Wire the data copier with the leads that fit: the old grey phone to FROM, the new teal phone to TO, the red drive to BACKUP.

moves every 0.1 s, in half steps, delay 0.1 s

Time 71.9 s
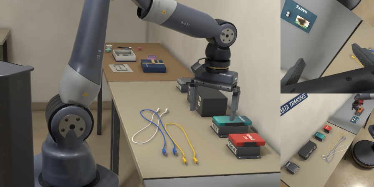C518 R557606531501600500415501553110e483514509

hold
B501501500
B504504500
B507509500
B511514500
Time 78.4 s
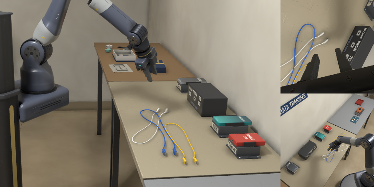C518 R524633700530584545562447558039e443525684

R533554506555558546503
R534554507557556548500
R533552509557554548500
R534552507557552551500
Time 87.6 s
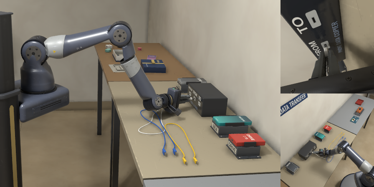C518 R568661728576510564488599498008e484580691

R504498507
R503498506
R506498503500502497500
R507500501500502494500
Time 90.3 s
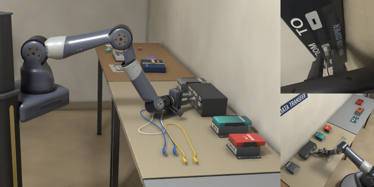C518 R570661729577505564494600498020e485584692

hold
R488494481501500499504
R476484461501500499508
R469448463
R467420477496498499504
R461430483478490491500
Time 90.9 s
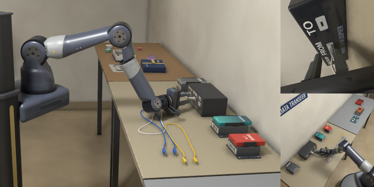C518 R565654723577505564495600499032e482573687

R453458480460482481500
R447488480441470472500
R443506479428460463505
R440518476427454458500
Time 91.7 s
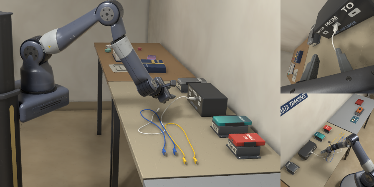C518 R542651713548540578557553438041e472554675

R444518475441440458504
R450522480449442463500
R463530487459450470500
R482548505475470482500
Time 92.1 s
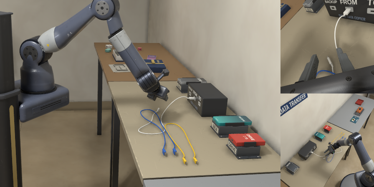C518 R531656708530560574591507458045e469550675

R498560517
R502542516
hold
hold
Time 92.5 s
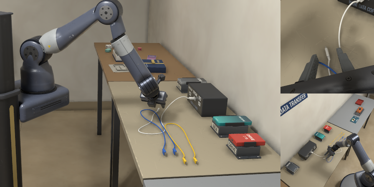C518 R530666710526564572594500466045e472556676

hold
R500508508500496500490
R502520516500494500480
R502524518500494500500
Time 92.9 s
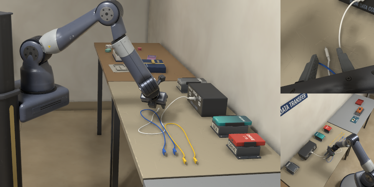C518 R531668711525564573595500468045e474558677

R502522518500494500478
R500518511
R499512504500498500500
R499506501
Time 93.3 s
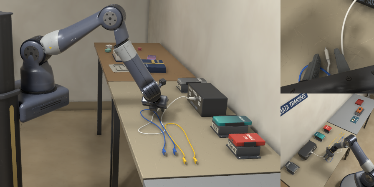C518 R531672714522564574596500471025e476561678

hold
hold
R499498501500500500478
hold
hold
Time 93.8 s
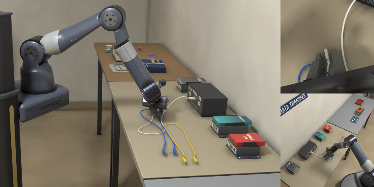C518 R531672714522564574596500471015e476562678

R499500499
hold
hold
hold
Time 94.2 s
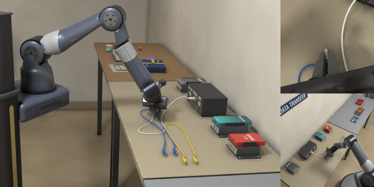C518 R531672714522564574596500471007e476562678

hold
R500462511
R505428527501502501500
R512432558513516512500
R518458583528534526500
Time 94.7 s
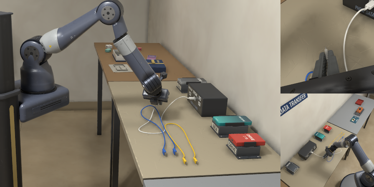C518 R533661720523562575594505466008e473555682

R523472601536544534500
R527478608539548537500
R527482611542546540500
R526480612544546541500
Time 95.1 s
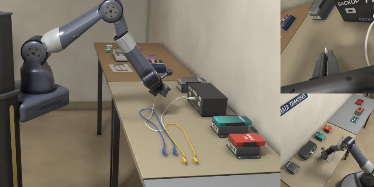C518 R538656743535547581572542445007e474557694

R527480611547544541500
R526480612548542542500
R527480608547538541500
R527480611549538541500
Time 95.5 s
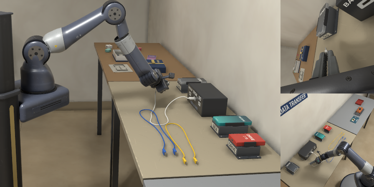C518 R545652768548532582534579449007e475561710

R527480608552536541500
R526480610554532542500
R526480604555528541500
R523482596553526537500
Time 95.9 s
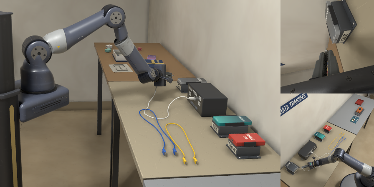C518 R551648792559516579497598482007e473569726

R513488559535516522500
R505494521
hold
hold
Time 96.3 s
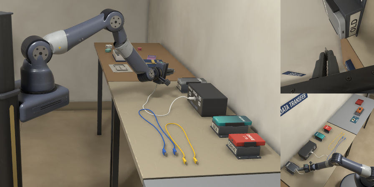C518 R553647800564510576487599498007e471572732

hold
R499498499500502500500
hold
hold
hold
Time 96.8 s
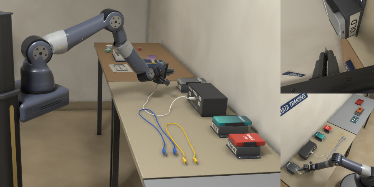C518 R553647800564511576486599498007e471572732

hold
hold
hold
R498496496
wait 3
R489504498478478485500
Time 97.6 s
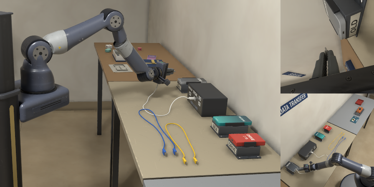C518 R553647799564511576486599498007e471572732

R477510495457458470500
R474512492449450466500
R474514492447448463500
R476516491448450462500
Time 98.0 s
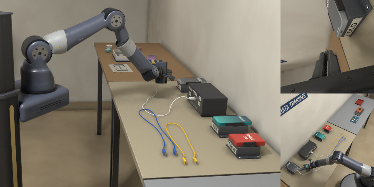C518 R549649799543525587512594467007e473570725

R476516491448452462500
R476516488446452461500
R477516487446452461500
R480518486446452461500
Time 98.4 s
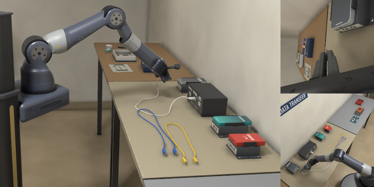C518 R544653796523550584553566446007e473566724

R481516485446454461500
R483516484445454459500
R485516483448456462500
R488522483454460467500
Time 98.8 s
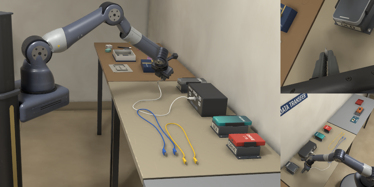C518 R541657794516575565585523453007e469563727

R490532488464470474500
R494548492480482484500
R496558496
R497546497
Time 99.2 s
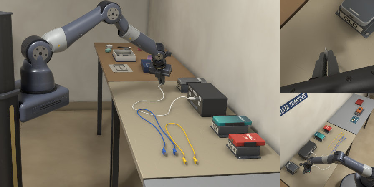C518 R539665791518585550594500467007e469566731

R499526499
R499508499
R499502499
hold
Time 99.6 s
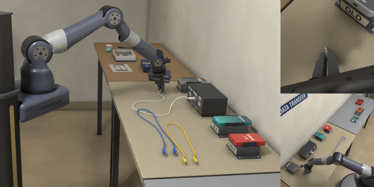C518 R539671792518584551594500467007e470569731

hold
R497498500499500501510
R497498500500500500507
R497498500510500495500
R499498499521500492500
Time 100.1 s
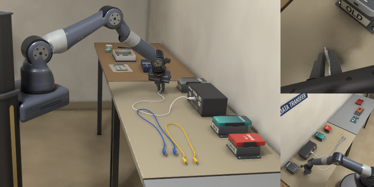C518 R539671792518583553594500467014e470569731

R498500496527500492500
R498500496528500491500
R498500496527500489500
R497498497525500491500
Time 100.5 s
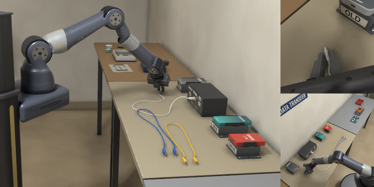C518 R539671791524570568594500467014e472569727

R499496499517502494500
R501496499
hold
hold
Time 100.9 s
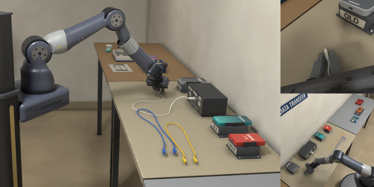C518 R539671791526564572594500466014e473570726

R499500501
R497502503500500500487
R497502503
hold
hold
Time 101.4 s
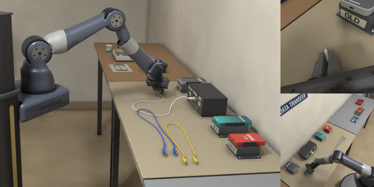C518 R539672792526564572594500466008e473570727

hold
hold
R501460501
R506426503503502503500
R509432505513514515500
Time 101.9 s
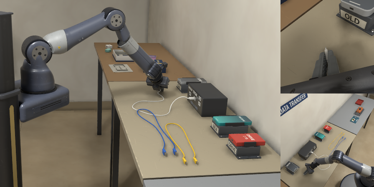C518 R540666792526564572594500466007e471565726

R512460508528530529500
R514472511538538536500
R514476511541540541500
R514480511544540544500
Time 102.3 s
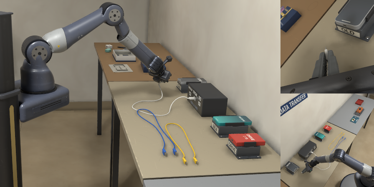C518 R542658794530554579581530449007e472565725

R516482509544540541500
R516480507544538541500
R514478508545538542500
R516480509547538541500
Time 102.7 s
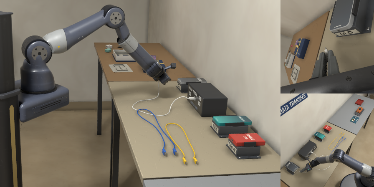C518 R546654796539537584548570447007e473568725

R517480508547536541500
R519480507549534541500
R519478507551534539500
R517480505551534539500
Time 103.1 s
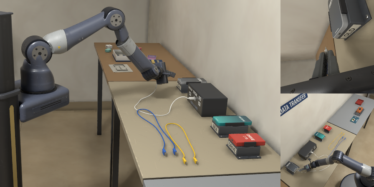C518 R550650798552521583510595470007e472571728

R516482504549532535500
R510488501530520520500
hold
hold
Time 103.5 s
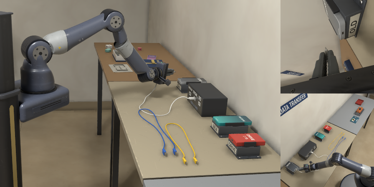C518 R553647799564510576487599498007e471572732

R499496499500500500500
hold
R499498499
hold
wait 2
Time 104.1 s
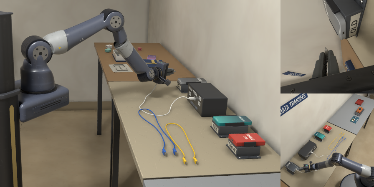C518 R553647799564510576487599498007e471572732

R501520499
R503544497
R503556497
R504550498
R506534500
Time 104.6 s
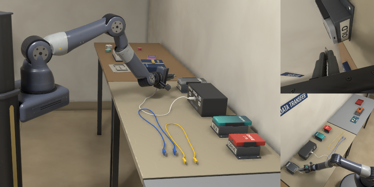C518 R554656799564511576487599498007e474582732

R508518500
R506506500
hold
hold
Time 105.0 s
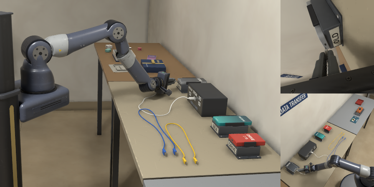C518 R555660799564510576487599498007e475585732

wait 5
R500498497
R506498497
R510500495
R508500497
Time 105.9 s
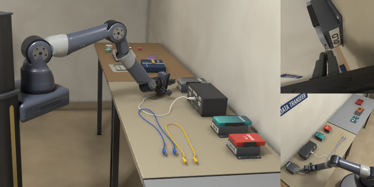C518 R556660799564510576487599498007e475586732

R507498501
R504498507
R503498508
R503498508
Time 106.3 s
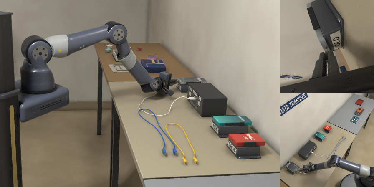C518 R558661800564511576487599498007e475587732

R504498504
R507498501501500499500
R511498500501500496500
R514500500501502496500
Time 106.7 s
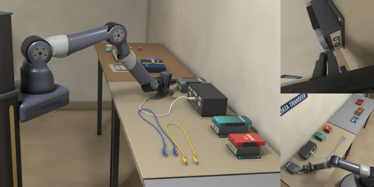C518 R558661801563510577487599498007e475589732

R514498500501502496500
R518498501
R520498499
R518498501
